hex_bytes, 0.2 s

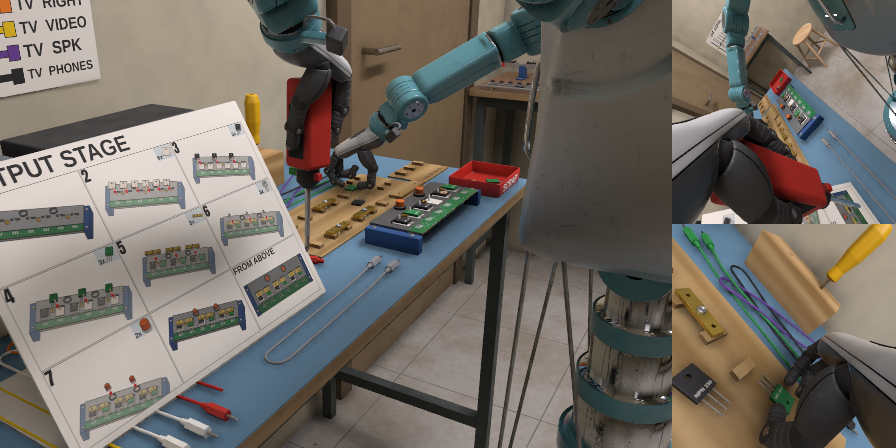R 27 449 1305, -2 100 1, -93 -2 37, 14, tips 17 27 106, 17 68 108, 7 44 74. L -25 206 800, -15 99 9, -51 0 -86, 35, tips 3 -13 123, 22 -62 125, 3 -66 126. Base. Camera 453, 0 37 93, 100 1 0

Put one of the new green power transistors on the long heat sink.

7F08088148007FC8B8DD57FF8128068007EC800800800800800800800800800800CAC800800800800800800800800800800800800
